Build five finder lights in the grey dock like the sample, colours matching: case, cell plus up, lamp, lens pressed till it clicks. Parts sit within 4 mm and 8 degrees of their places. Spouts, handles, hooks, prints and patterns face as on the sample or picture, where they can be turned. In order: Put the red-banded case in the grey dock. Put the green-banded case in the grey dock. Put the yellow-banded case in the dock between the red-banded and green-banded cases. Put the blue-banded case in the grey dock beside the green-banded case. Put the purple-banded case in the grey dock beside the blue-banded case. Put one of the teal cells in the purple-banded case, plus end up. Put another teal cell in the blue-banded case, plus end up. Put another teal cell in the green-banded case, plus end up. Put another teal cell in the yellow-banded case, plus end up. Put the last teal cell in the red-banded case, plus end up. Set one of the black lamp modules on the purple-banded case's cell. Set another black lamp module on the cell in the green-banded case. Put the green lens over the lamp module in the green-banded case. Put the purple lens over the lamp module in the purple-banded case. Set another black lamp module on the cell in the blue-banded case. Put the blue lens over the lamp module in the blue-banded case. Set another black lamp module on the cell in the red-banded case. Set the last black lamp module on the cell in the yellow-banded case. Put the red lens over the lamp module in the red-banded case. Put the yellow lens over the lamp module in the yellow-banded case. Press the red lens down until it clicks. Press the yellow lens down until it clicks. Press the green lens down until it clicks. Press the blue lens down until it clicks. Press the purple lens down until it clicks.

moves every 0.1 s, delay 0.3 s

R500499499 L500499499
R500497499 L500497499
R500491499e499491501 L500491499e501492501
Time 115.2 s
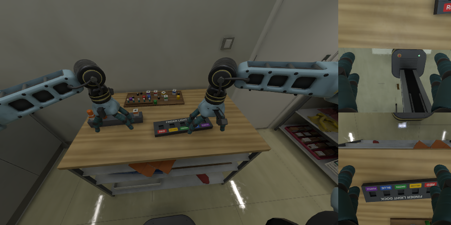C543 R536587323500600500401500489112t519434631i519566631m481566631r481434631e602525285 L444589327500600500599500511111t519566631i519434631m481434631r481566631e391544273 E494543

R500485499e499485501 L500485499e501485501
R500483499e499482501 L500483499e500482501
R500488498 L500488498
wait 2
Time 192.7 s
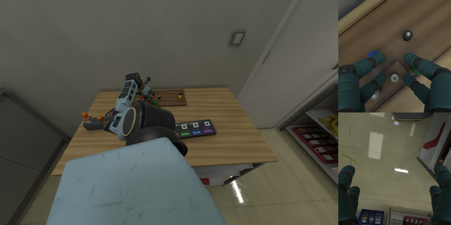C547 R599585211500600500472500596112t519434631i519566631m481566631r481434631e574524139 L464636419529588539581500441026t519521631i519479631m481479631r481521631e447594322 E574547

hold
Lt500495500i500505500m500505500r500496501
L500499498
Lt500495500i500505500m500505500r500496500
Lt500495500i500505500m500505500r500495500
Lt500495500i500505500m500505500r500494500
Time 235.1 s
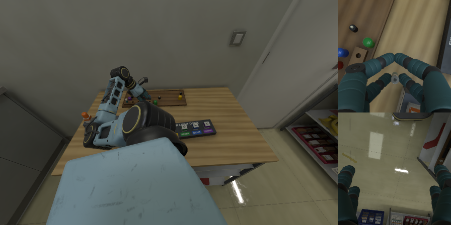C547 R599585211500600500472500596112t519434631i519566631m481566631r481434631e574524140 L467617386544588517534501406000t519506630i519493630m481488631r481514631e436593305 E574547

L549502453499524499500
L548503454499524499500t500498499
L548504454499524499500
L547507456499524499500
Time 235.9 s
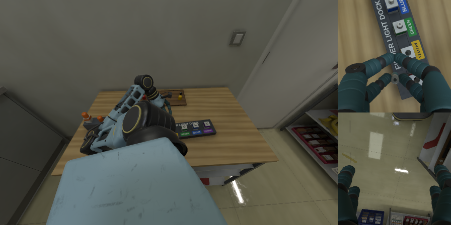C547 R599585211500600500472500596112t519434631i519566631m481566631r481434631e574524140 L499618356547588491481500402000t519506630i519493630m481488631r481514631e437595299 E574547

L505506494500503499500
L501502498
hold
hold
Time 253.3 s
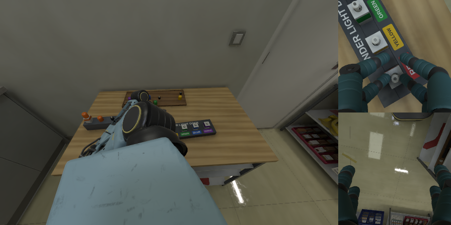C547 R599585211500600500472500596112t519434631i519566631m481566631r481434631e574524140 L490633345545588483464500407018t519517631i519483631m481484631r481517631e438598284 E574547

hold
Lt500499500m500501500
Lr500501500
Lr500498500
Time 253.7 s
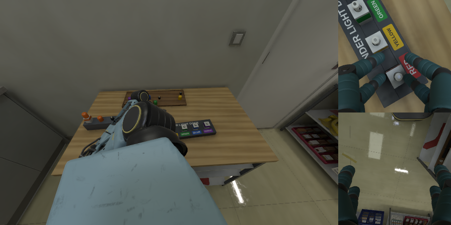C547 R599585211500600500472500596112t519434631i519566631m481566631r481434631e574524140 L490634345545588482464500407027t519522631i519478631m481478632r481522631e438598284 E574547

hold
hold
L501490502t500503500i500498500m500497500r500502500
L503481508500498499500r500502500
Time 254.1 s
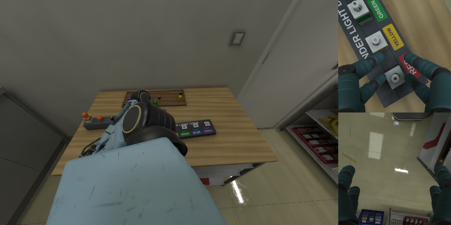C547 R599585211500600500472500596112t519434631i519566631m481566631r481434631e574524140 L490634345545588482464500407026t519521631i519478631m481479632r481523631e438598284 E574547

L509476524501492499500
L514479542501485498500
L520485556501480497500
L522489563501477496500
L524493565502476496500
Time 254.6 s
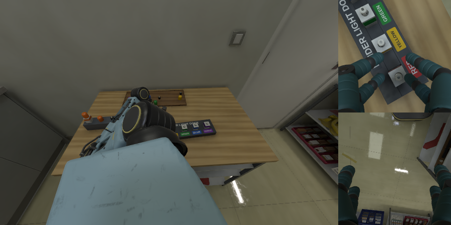C547 R599585211500600500472500596112t519434631i519566631m481566631r481434631e574524140 L492629347546587484467500406030t519524631i519477631m481476632r481524631e438598288 E574547

L524495565502475496500
L524496565502475496500
L523497565502475496500
L523498565503475496500
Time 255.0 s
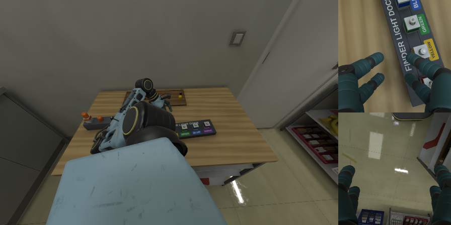C547 R599585211500600500472500596112t519434631i519566631m481566631r481434631e573524140 L499625367551586496490501401031t519524631i519476631m481476632r481524631e442601302 E574547

L523499565503475496500
L523500565503475497500
L523502565502475497500
L522503565502475497500
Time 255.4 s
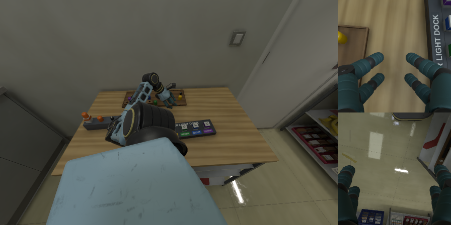C547 R599585211500600500472500596112t519434631i519566631m481566631r481434631e573524140 L507624389554583511518502402031t519524631i519476631m481476632r481524631e450601315 E574547

L522504565503475496500
L522506564503475496500
L523508564503475497500
L522511562503475497500
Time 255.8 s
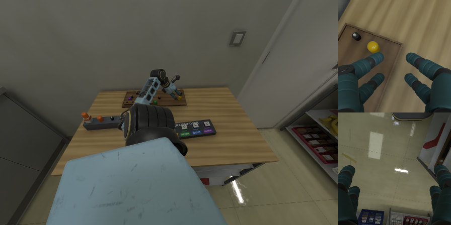C547 R599585211500600500472500596112t519434631i519566631m481566631r481434631e573524139 L515625411552581527544501410031t519524631i519476631m481476632r481524631e459600328 E574547

L520514558503476497500
L515516546503480498500
L510517532502485498500
L505513517
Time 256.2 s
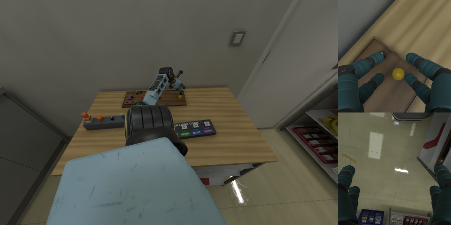C547 R599585211500600500472500596112t519434631i519566631m481566631r481434631e573524139 L522627433546579541567500426031t519524631i519476631m481476632r481524631e471595339 E574547

hold
hold
hold
hold
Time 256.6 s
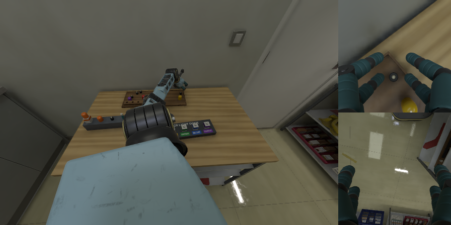C547 R599585211500600500472500596112t519434631i519566631m481566631r481434631e573524139 L526633446539577551580499440031t519524631i519476631m481476632r481524631e482589345 E574547

hold
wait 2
L499498497
hold
hold
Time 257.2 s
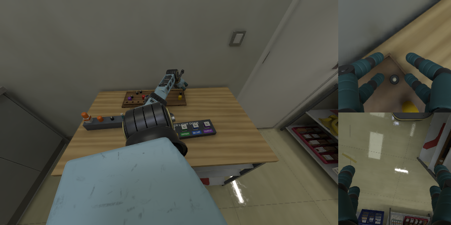C547 R599585211500600500472500596112t519434631i519566631m481566631r481434631e573524139 L526634447538577552580500441031t519524631i519476631m481476632r481524631e483589345 E574547

hold
hold
L499509499
L499519499
L499527498
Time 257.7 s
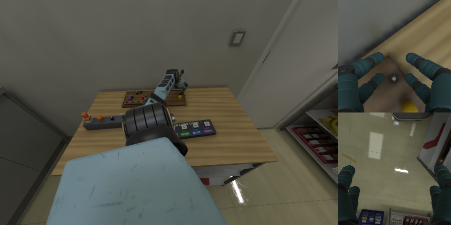C547 R599585211500600500472500596112t519434631i519566631m481566631r481434631e573524139 L526633447538577551580500441031t519524631i519476631m481476632r481524631e482590345 E574547

L499527499
L499519498
hold
hold
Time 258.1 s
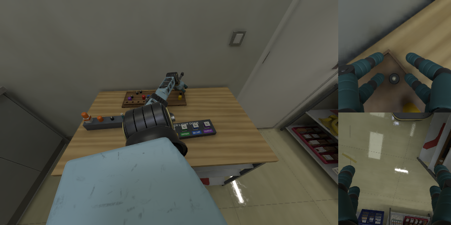C547 R599585211500600500472500596112t519434631i519566631m481566631r481434631e573524139 L526640447538577551580500441031t519524631i519476631m481476632r481524631e484590345 E574547

hold
hold
Lt500494500i500506500m500506500r500494500
hold
Lt500494500i500506500m500506500r500494500
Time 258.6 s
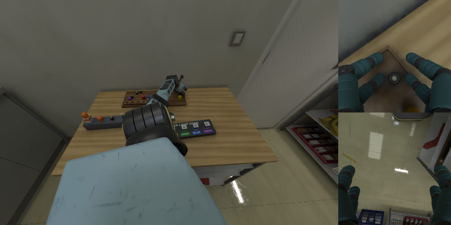C547 R599585211500600500472500596112t519434631i519566631m481566631r481434631e573524139 L526644447538577552580500441031t519524631i519476631m481476632r481524631e486590345 E574547

Lt500498499i500502499m500502499r500498499
Lt500494498i500508497m500509497r500492497
Lt500499500i500501500m500502500r500499500
Lt500495499i500507498m500507498r500493498
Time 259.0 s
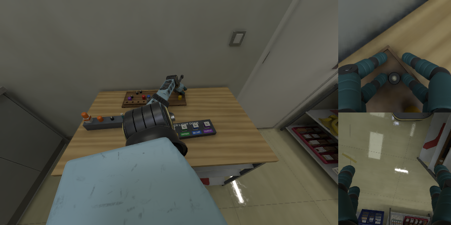C547 R599585211500600500472500596112t519434631i519566631m481566631r481434631e573524139 L526644447538577551580500441019t519518631i519482631m481481632r481518631e486590345 E574547

Lt500492497i500512496m500514495r500486495
Lt500490496i500515494m500517493r500483493
Lt500503502i500496502m500501501r500499501
Lt500507503
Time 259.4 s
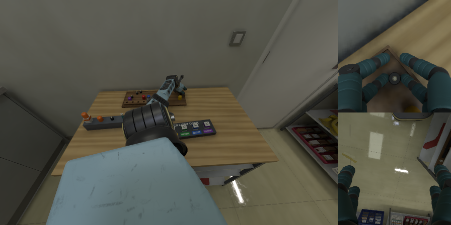C547 R599585211500600500472500596112t519434631i519566631m481566631r481434631e573524139 L526644447538577551580500441010t519514630i519487630m481484631r481516631e486590345 E574547

hold
hold
L499489499m500502499
L500478498r500497499
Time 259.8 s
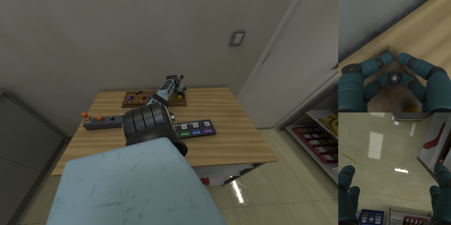C547 R599585211500600500472500596112t519434631i519566631m481566631r481434631e573524139 L526644447538577552580500441009t519514631i519488630m481483632r481517632e486590345 E574547

L503464490500498500500i500499500m500503499
L507457478500497500500m500503499r500496499
L513459463500496500500
L517466451500496500500r500496499e475521477
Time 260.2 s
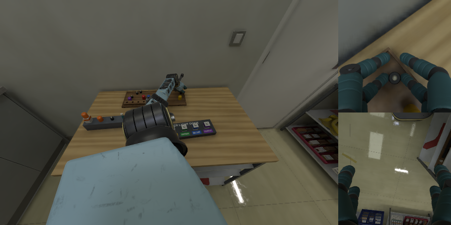C547 R599585211500600500472500596112t519434631i519566631m481566631r481434631e573524139 L526640446538577552581500441013t519515631i519486631m481483632r481517632e484590344 E574547

L520475443500495500500m500504498e479523475
L522481439500495500500r500496498e484522474
L523485438500495500500e489521474
L523488437500495500500m500504499r500495498e493519475
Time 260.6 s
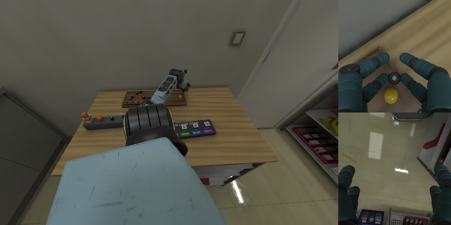C547 R599585211500600500472500596112t519434631i519566631m481566631r481434631e573524139 L531627435536577553583500444014t519515631i519485631m481483632r481516632e477596339 E574547

L523491437499495499500m500505499e496518477
L524493436499495499500e499517478
L524495436499495499500e502515479
L524496436499496500500e504514480
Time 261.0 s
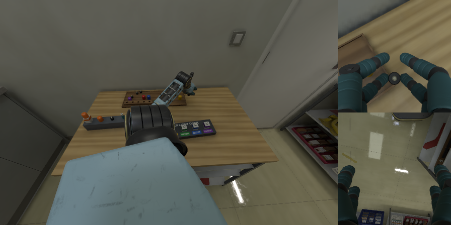C547 R599585211500600500472500596112t519434631i519566631m481566631r481434631e573524139 L538622415532576556586501450014t519515631i519485631m481483631r481516631e472603331 E574547

L524498436499496500500m500506498e506513482
L524500436500495500500r500494498e509512483
L524502436500495500500e511512484
L523504437500495500500e513511484
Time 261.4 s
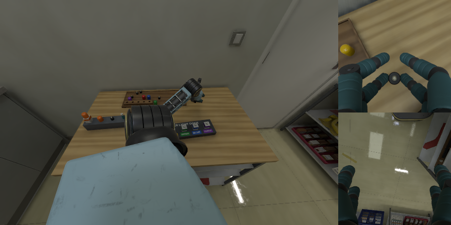C547 R599585211500600500472500596112t519434631i519566631m481566631r481434631e573524140 L546621394529576558589500455014t519515631i519485631m481484631r481516631e472608323 E574547

L523506439499495500500m500506498e515511484
L522509443499496500500e515510484
L517513455499497500500e511508485
L511516469m500507498r500493498e506506487
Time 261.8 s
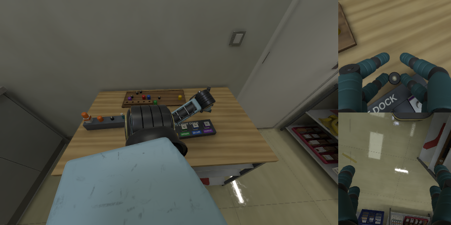C547 R599585211500600500472500596112t519434631i519566631m481566631r481434631e573524140 L554622374525576560592501460014t519515631i519485631m481484631r481516631e474612318 E574547

L506512483e502504492
Le501502496
L500502498
hold
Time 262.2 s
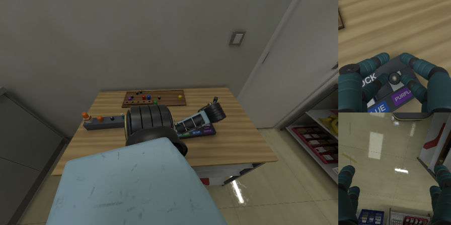C547 R599585211500600500472500596112t519434631i519566631m481566631r481434631e573524140 L559626360523577560593501463014t519515631i519485631m481484631r481516631e478615313 E574547

L499500500
hold
Lm500508498r500492498
hold
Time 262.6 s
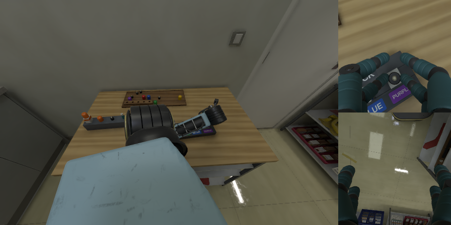C547 R599585211500600500472500596112t519434631i519566631m481566631r481434631e573524140 L560627359523577560593500463014t519515631i519485631m481484631r481516631e478616312 E574547

L499500501
hold
Lm500508497
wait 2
L499501499m500508497r500491497
L499502499
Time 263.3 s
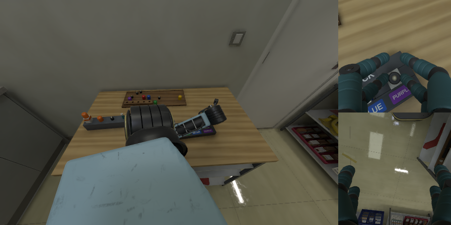C547 R599585211500600500472500596112t519434631i519566631m481566631r481434631e573524140 L560627359523577560593500463014t519515631i519485631m481484632r481516632e478616312 E574547

L499504499
L499505499
L499506500
L499507500r500490496
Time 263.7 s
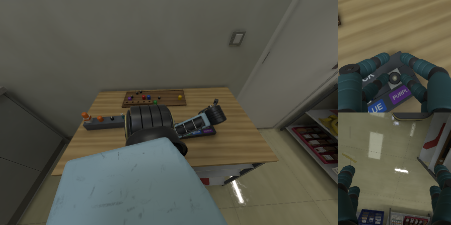C547 R599585211500600500472500596112t519434631i519566631m481566631r481434631e573524140 L560628359523577560593500463014t519515631i519485631m481484631r481516632e478616312 E574547

L499507500
L499507499m500509496
L499505499
hold
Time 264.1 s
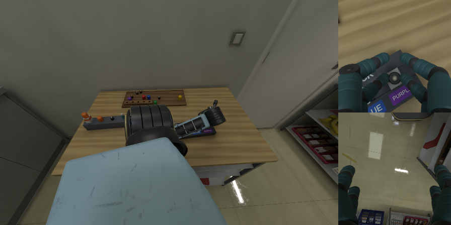C547 R599585211500600500472500596112t519434631i519566631m481566631r481434631e573524140 L560630359523577560593500463014t519515631i519485631m481484631r481516632e477616311 E574547

hold
hold
Lt500506500i500494500m500503497r500497497
Lt500509500i500491500m500499498r500501497
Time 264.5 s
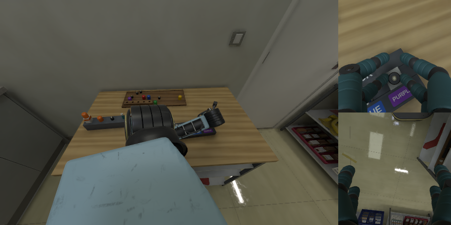C547 R599585211500600500472500596112t519434631i519566631m481566631r481434631e573524140 L560632359523577560593500463014t519515631i519485631m481484631r481515631e477616310 E574547

Lm500498498r500503498
Lm500497499r500504499
Lm500496500r500504500
Lm500495501r500505501
Lm500495502r500504502
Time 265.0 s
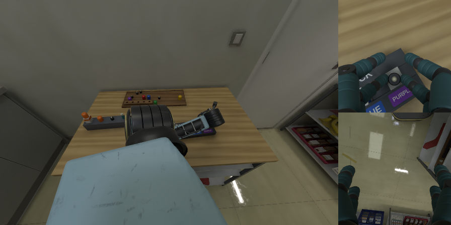C547 R599585211500600500472500596112t519434631i519566631m481566631r481434631e573524140 L560632359523577560593500463028t519523631i519478631m481482629r481517629e477616310 E574547

hold
Lr500502501
hold
hold
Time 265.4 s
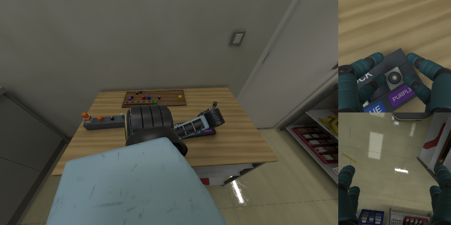C547 R599585211500600500472500596112t519434631i519566631m481566631r481434631e573524140 L560632359523577560593500463031t519524631i519476631m481478630r481522630e477616310 E574547

L498489501
L495478503e503498508
L483473515500502499500e491494511
L468476529500505500500
L456483541500508500500
L450488546500509500500
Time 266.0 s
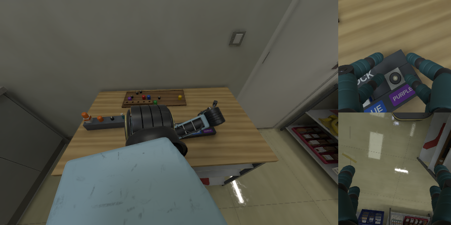C547 R599585211500600500472500596112t519434631i519566631m481566631r481434631e573524140 L559629359523577560593500463031t519524631i519476631m481476631r481524631e477616311 E574547

L448492548501510500500e459485499
L447494548501509500500e462484498
L447496548501509500500e466484499
L447497548501509500500e472485499
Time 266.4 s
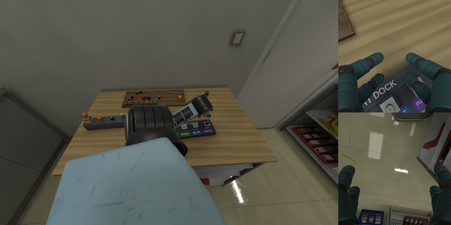C547 R599585211500600500472500596112t519434631i519566631m481566631r481434631e573524140 L548623370528577557590500456032t519524631i519476631m481476631r481524631e468612313 E574547

L447499548501509500500e476485501
L446500548501509500500
L446501548501509500500
L447502548501510500500
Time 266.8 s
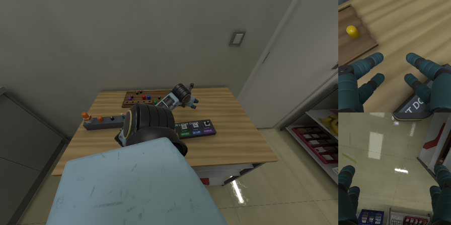C547 R599585211500600500472500596112t519434631i519566631m481566631r481434631e573524140 L531621386535577554584500446032t519524631i519476631m481476631r481524631e456607313 E574547

L447504548501510500500
L447506548501509500500
L448508548501509500500
L448510547500509500500
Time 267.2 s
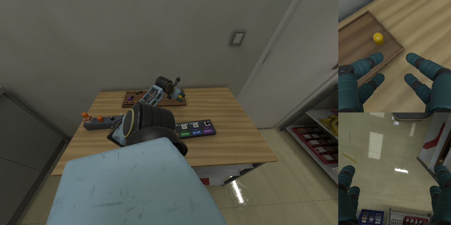C547 R599585211500600500472500596112t519434631i519566631m481566631r481434631e573524140 L513622402541577550578499437032t519524631i519476631m481476631r481524631e450602314 E574547

L450514545500509501500
L453518541501509501500
L464522532501507501500
L475523521501505501500
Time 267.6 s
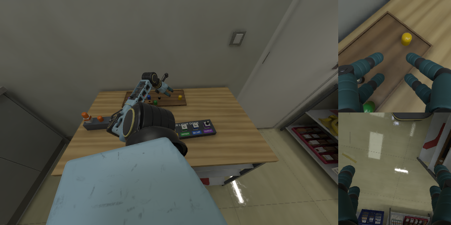C547 R599585211500600500472500596112t519434631i519566631m481566631r481434631e573524140 L496625419546577545570499429032t519524631i519476631m481476631r481524631e450597322 E574547

L487516510
L494509503
hold
hold
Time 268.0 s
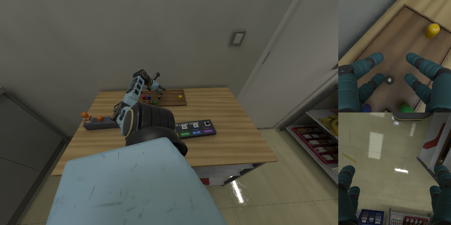C547 R599585211500600500472500596112t519434631i519566631m481566631r481434631e574524139 L483631431551576540563499422032t519524631i519476631m481476631r481524631e454591332 E574547

hold
hold
hold
hold
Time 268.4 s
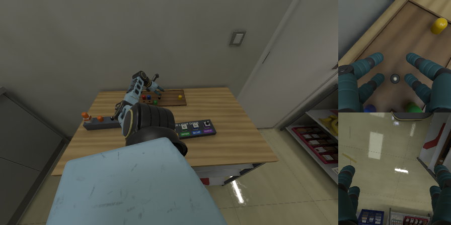C547 R599585211500600500472500596112t519434631i519566631m481566631r481434631e573524139 L482634432550577540563500422032t519524631i519476631m481476631r481524631e454591333 E574547

L500498498
hold
hold
L500499499
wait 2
L499510499
L499520498
L499528498
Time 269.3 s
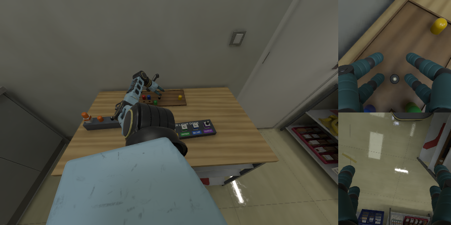C547 R599585211500600500472500596112t519434631i519566631m481566631r481434631e573524139 L482634432550577540563500422032t519524631i519476631m481476631r481524631e454591333 E574547

L500528498
L500520498
hold
hold
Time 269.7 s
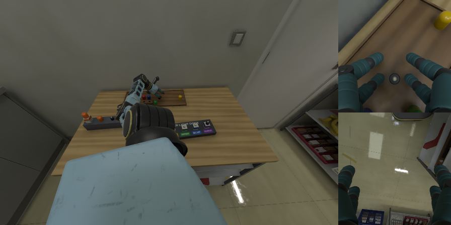C547 R599585211500600500472500596112t519434631i519566631m481566631r481434631e573524139 L482640432550577540563500422032t519524631i519476631m481476631r481524631e456592333 E574547

hold
L499499499
hold
Lt500495500i500505500m500505500r500495500
L498498499
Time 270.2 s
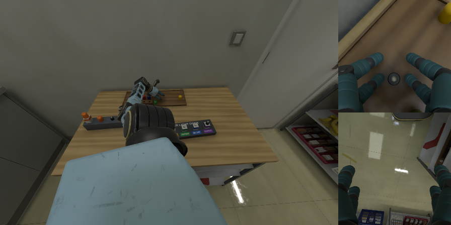C547 R599585211500600500472500596112t519434631i519566631m481566631r481434631e573524139 L482644431550577540563500422032t519524631i519476631m481476631r481524631e457593333 E574547

Lt500495500i500505500m500505500
Lt500495500i500505500m500505500r500496500
Lt500498500i500502500m500502500r500498500
Lt500495498i500509497m500508497r500491497
Lt500498500i500502500m500502500r500497500
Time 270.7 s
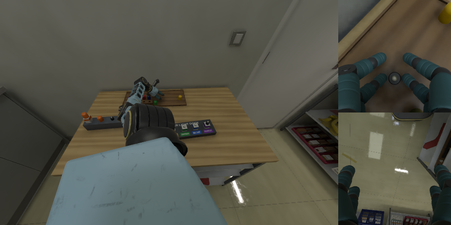C547 R599585211500600500472500596112t519434631i519566631m481566631r481434631e573524139 L482644431550577540563500422022t519519631i519481631m481481631r481519631e457593333 E574547

Lt500495499i500507498m500508498r500493498
Lt500491497i500513495m500516494r500485494
Lt500490495i500516493m500519492r500482492
Lt500504502i500495503m500501501r500499501
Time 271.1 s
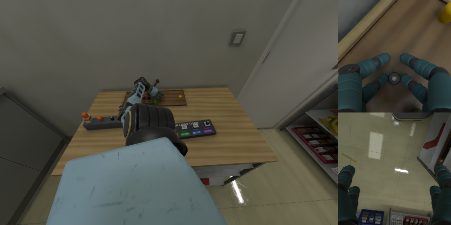C547 R599585211500600500472500596112t519434631i519566631m481566631r481434631e573524139 L482644431550577540563500422012t519515630i519486630m481483631r481517631e457593333 E574547

Li500490504
hold
hold
L500489499t500501500m500502499r500497500
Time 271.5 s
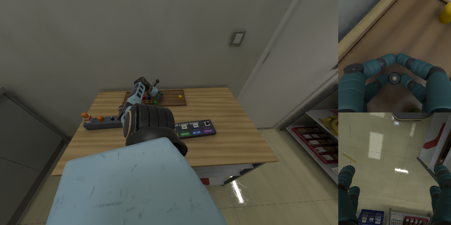C547 R599585211500600500472500596112t519434631i519566631m481566631r481434631e573524139 L482644431550577540563500422002t519511629i519492629m481484631r481516631e457593333 E574547

L500478498500501500500
L504466492500506500500m500503499r500497499
L508460483500511499500m500503499r500497499e484493494
L515462471500517499500m500504499
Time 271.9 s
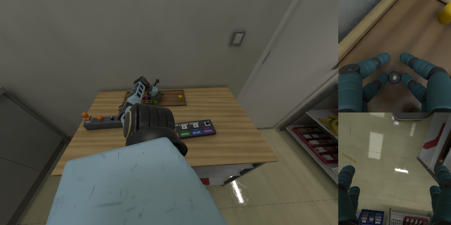C547 R599585211500600500472500596112t519434631i519566631m481566631r481434631e573524139 L482643431550577540563500422013t519515631i519485631m481483632r481517632e457593333 E574547

L520467461500520500500r500496499
L524475454500522500500m500504498r500496498
L526480450500523500500m500504498
L527485449499524499500
